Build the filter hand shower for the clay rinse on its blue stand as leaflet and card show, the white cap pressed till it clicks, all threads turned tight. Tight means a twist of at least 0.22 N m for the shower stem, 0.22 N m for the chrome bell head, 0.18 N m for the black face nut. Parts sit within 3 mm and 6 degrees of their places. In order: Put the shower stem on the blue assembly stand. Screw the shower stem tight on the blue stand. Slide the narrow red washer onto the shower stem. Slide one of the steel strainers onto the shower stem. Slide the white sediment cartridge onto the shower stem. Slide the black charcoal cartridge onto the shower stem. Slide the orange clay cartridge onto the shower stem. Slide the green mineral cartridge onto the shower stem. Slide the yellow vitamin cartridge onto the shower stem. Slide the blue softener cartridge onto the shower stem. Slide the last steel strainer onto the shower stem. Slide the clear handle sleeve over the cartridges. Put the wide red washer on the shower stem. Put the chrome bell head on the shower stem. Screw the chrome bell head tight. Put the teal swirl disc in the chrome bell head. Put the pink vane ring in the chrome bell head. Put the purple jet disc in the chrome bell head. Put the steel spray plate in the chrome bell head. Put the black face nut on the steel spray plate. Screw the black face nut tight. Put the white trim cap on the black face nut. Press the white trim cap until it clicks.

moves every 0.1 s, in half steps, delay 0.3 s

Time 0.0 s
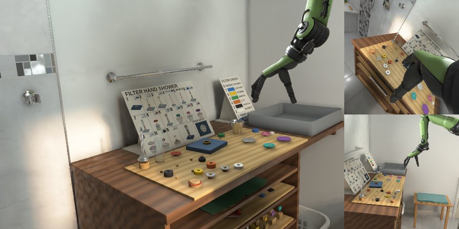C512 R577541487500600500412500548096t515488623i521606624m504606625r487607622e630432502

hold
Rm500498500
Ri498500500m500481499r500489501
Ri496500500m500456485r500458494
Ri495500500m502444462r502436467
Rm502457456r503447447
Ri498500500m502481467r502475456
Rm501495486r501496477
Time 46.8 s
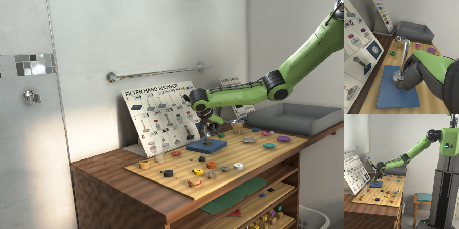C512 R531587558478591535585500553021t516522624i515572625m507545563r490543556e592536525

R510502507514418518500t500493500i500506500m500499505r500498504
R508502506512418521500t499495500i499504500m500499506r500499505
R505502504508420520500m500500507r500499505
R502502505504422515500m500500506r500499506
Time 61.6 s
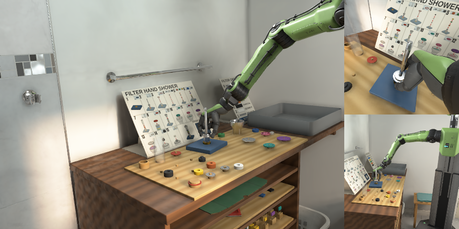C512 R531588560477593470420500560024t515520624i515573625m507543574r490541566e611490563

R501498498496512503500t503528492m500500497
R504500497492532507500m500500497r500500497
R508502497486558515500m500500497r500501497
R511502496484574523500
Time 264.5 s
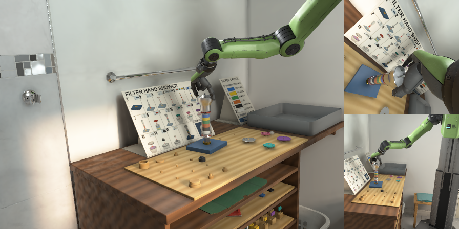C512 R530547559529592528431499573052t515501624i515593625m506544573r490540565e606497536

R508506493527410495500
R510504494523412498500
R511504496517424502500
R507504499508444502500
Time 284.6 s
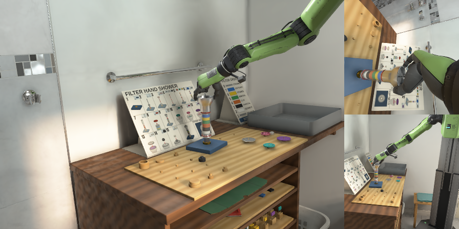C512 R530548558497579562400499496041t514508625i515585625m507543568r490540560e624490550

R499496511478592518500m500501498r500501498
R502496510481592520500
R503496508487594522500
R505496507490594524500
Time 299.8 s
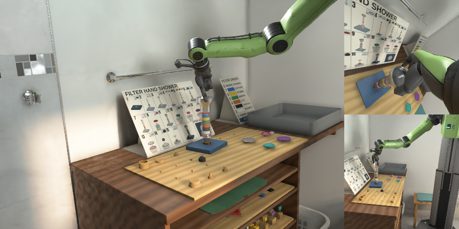C512 R530548559516599498515499599044t512507624i518587625m507545563r489543555e593494529

Rt502496500i498504500m500499506r501497506
Ri498502500m500500506r501497507
Rt502499500m500500506r501499506
Rt501500500i499500500m500499505r500500505
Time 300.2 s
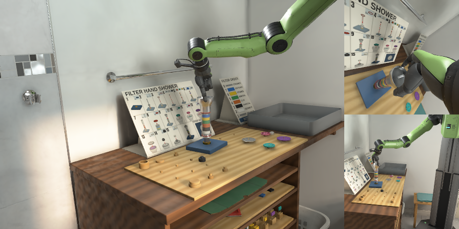C512 R530548559516599498516500599051t513502624i517591626m507544565r489542557e593494528

Rt501500500
Rm499500502
hold
hold
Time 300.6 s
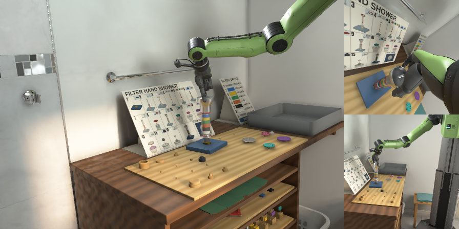C512 R530548559516599498516500599052t515501624i516593626m507544573r490540565e593494528

R500490500499502497500
R500480500
R498478499499502497500
R500482500499502497500
R500488500
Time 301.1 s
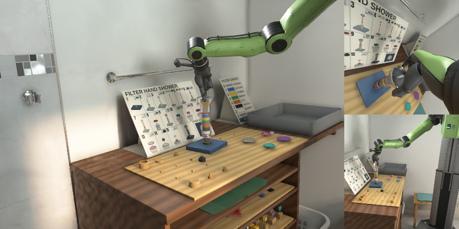C512 R530547559517599497516500599052t515501624i515593626m506544574r490540566e592493528

hold
hold
hold
R497492496500492500500t500505500i500495500
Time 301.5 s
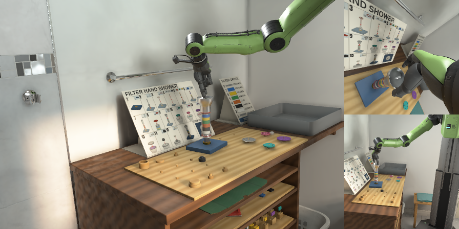C512 R530544559519598497517500598052t515501624i515593626m506544574r490540566e591492529

R490484493500482500500
R484476483500468500500
R478474472499458502500t500504500i500495500
R481482457501454503500t500502500i500498500
R484494446500452504500t500508500i500492500m501500499r500500499
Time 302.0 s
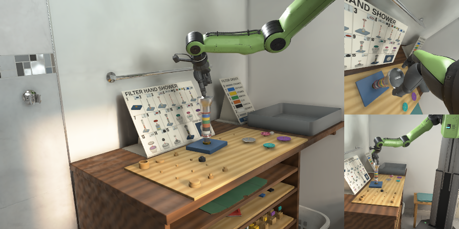C512 R529542559519598498512500599047t515504624i515589626m506544574r490540566e592492529

R491510436498452504500t500501500i500498500m501500500r500500501
R498522432498452504500t500508500i500491500m500500499r500500499
R505532431497452505500t500499500i500502500m500500501r500500501
R508536433497452505500
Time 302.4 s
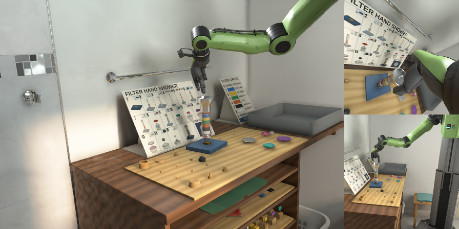C512 R525538551517599504480500598041t515508624i515585626m506544574r490540566e597495530

R512542435496452505500
R515546434496452505500t500498500
R517550433496452505500
R522552433496452505500
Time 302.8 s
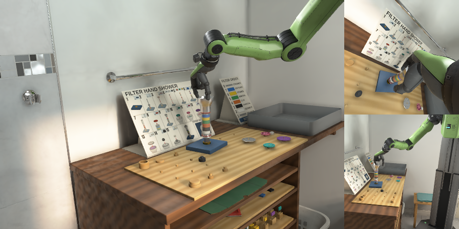C512 R526544538512599508447500585037t515511625i515582626m506544574r490540566e606502530

R525560430495452502500
R529566427495452502500
R536572422494452504500
R541578420491454505500
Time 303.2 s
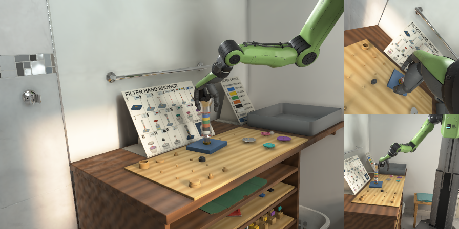C512 R529554524506599508421500562039t515510625i515584626m506544574r490540566e617507529

R550584422492458503500
R557586425492464503500
R562582437493470501500
R564572451495476502500
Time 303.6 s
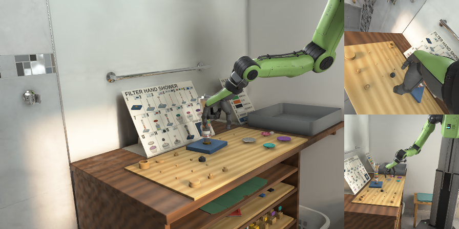C512 R536568509502600505405500531039t515509625i515584626m506544574r490540566e629513523

R555550474496486500500
R543528490498494499500
R523510498
R508504497500498500500
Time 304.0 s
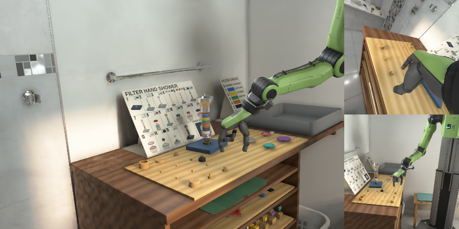C512 R548585496500600501400500509039t515509625i515584626m506544574r490540566e641517515

hold
hold
R500500500
hold
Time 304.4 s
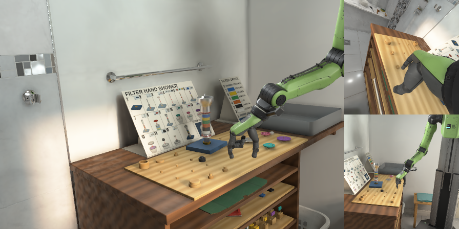C512 R554588495500600500400500505039t515509625i515584626m506544574r490540566e645516515

B500500497
B500500487
B500500472
R501500503 B500500456
B500500444
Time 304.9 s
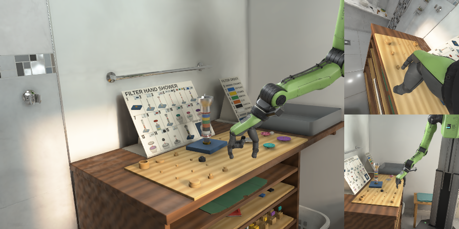C512 R554589495500600500400500505039t515509625i515584626m506544574r490540566e645517515

B500500434
R502500501 B500500428
B500500424
R502498501500502500500 B500500425
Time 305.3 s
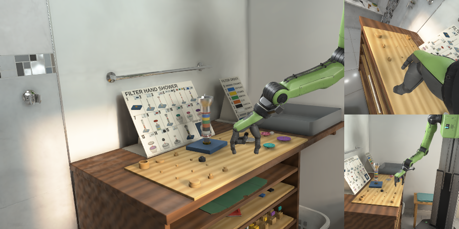C512 R560589508500600500401500516039t515509625i515584626m506544574r490540566e653516518

B500500427
B500500434
R498500499 B500500443
B500500456
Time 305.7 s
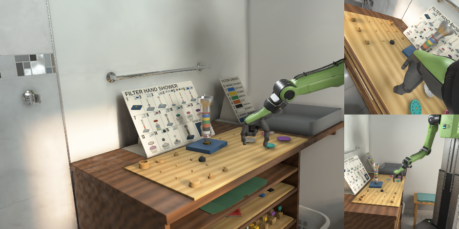C512 R575589530500600500407500538039t515509625i515584626m506544574r490540566e667516520

B500500470
R498500499 B500500485
R496500498500498500500
hold
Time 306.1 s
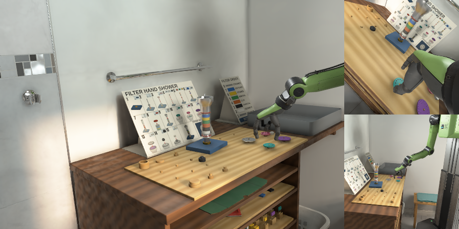C512 R588589543500600500414500552039t515509625i515584626m506544574r490540566e679516519

R498500499500500500500
hold
hold
hold
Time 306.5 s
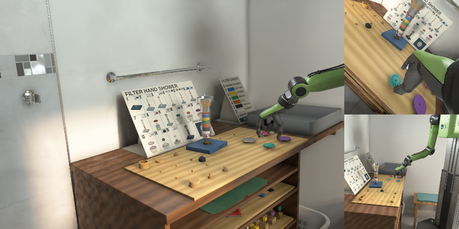C512 R592589546500600500416500555039t515509625i515584626m506544574r490540566e681516518

hold
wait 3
R502514501502498501500
R504528502501496503500
R504536502501496503500
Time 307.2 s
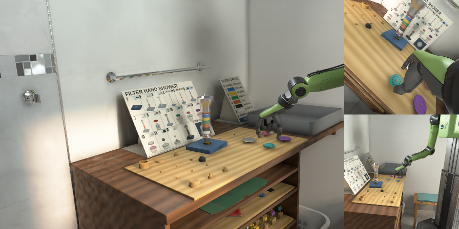C512 R592589546500600500416500555039t515509625i515584626m506544574r490540566e681517518

R503536504503496504500
R503530504501496503500
R502520501
hold
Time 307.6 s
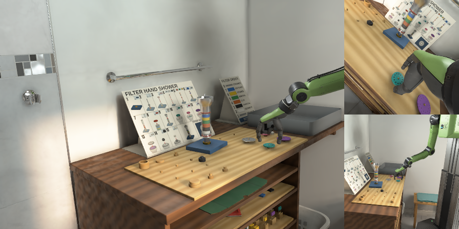C512 R592593546499600501415499553039t515509625i515584626m506544574r490540566e680517517

R500502500
hold
hold
Rt500505500i500495500
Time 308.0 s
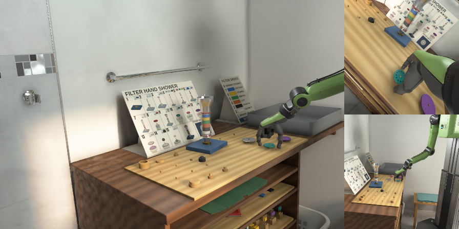C512 R592598547498600501414498552039t515509625i515584626m506544574r490540566e678517517

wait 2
Rt500504500i500495500
Rt500503500i500495500
Rt500503500i500495500
Rt500504500i499495500
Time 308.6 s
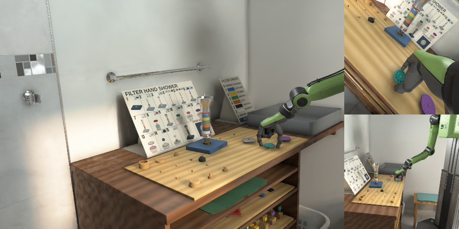C512 R592598547498600501414498552033t515514625i515579626m506544574r490540566e678517517

Rt500504500i499499500
Rt500505500
Rt500503499i501495499m500500499r500500499
Rt501507499i502489498m500500497r500500497
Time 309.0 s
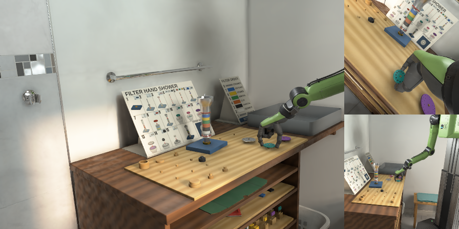C512 R592598547498600501414498552027t515517625i515575626m506544574r490540566e678517517

Rt501510498i502485497
R500494500i501487498m500500497r500500497
R500482500499504497500t501512498m500500497r500500497
R495456502497508496500m500500497
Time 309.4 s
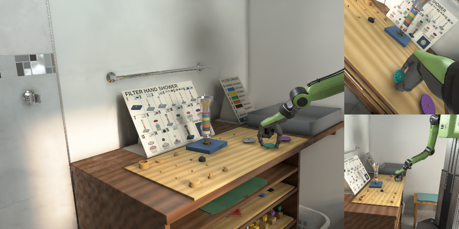C512 R592598547498600501414498552026t515518624i515575626m506544574r490540566e678517517

R484424505497510496500m500500497r500500497
R469404509499512497500m500500497r500500497
R452398516500514500500
R437398520500516500500m500500497r500501497
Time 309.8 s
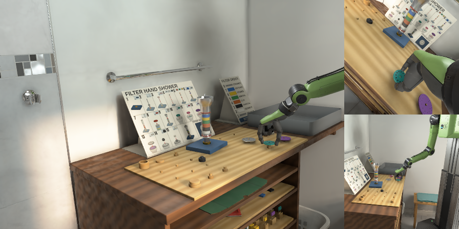C512 R592594547499600500416499554025t515519624i515573625m507544569r490540561e679517518

R426404524500516500500
R421410526500514500500t500511498m500500497
R417416528500512500500m500501498r500501499
R413418528500510500500
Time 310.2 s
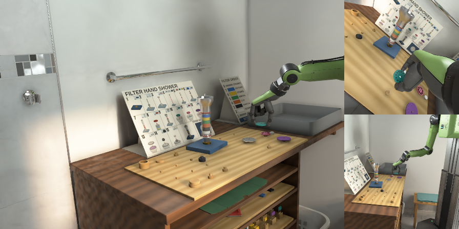C512 R583573550500600500422500562025t515519624i515573625m507544566r490541558e675516523

R409422531501508498500
R406426532m500500499r500501499
R404432533
R406442532500498500500
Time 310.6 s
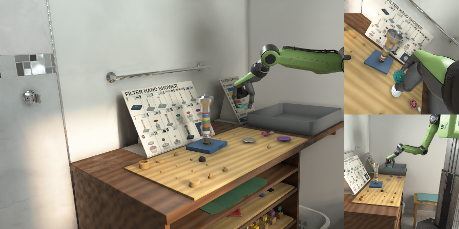C512 R566555556499600500428500569025t515518624i515573625m507545563r490542556e657516527

R412458530500496500500
R430480524502494501500
R457502515502494501500
R483512507
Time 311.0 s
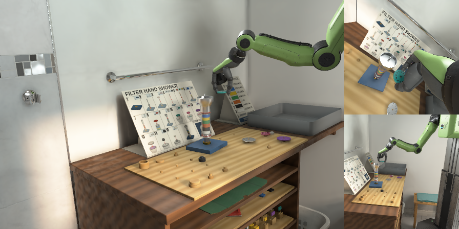C512 R546541562501600500428501570025t514518624i515573625m507545562r490543556e634510529

hold
hold
hold
hold
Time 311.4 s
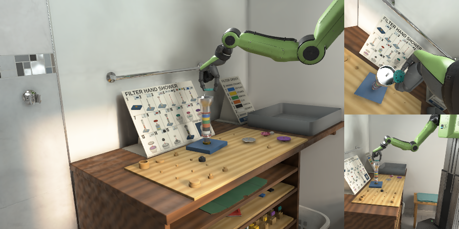C512 R535540566501600500426501567025t514518624i515573625m507545562r490543556e623505530

hold
hold
R500500500
hold
hold
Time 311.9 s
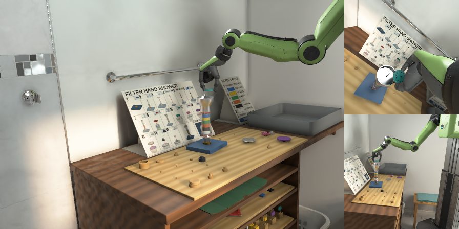C512 R536540566500600500426500567025t514518624i515573625m507545562r490543556e624505530

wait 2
R490500488500496500500
R480500477500490500500
R475502470500486500500
R475504470500488500500
R482506478500492500500
R490508488500494500500
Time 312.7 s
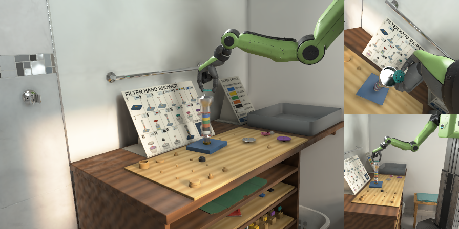C512 R533540563500600500423500564025t514518624i515573625m507545562r490543556e622505528

R496514494
R499518497
hold
R500506500
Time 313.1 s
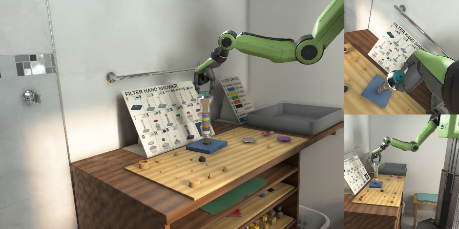C512 R530542559501600500419500559025t514518624i515573625m507545562r490543556e620505526

hold
hold
Rt501509499i501491498
Rt500503500i500497500
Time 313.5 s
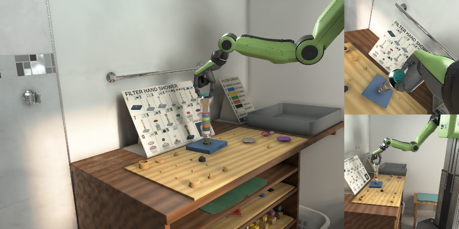C512 R530544559500600500419500559025t514518624i515573625m507545562r490543556e620505525

Rt500499500i500501500
Rt500498500i500502500
Rt500497500i500503500
Rt500496500i500505500
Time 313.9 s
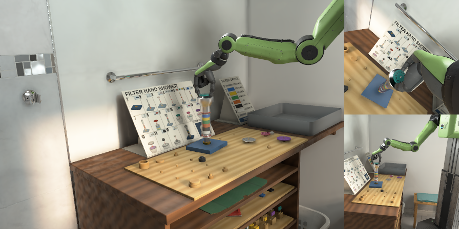C512 R530544559500600500419500559027t514517624i515573626m507545562r490543556e620505525

Rt500494500i500507500m500499505r500498504
Rt500497500m500499506r500499505
Rt501499500m500501507r500500507
Rm500500506r500499506
Rm500500505r500499505
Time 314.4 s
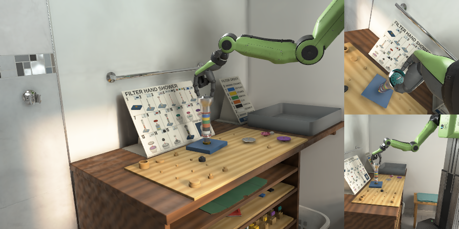C512 R530544559500600500419500559034t514513624i515579626m507544563r490542556e620505525

Rm500499504
hold
hold
R513490504500504500500t500499500
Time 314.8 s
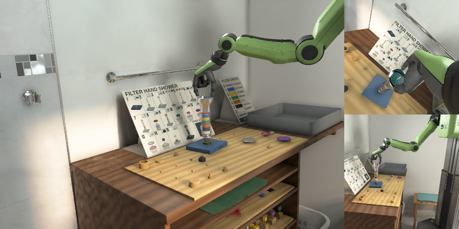C512 R530544559500600500419500559036t515512624i515582625m507544572r490541564e620505525

R530484511500510500500r500499501
R559500525500518500500
R583524534500524500500
R599544540500526500500
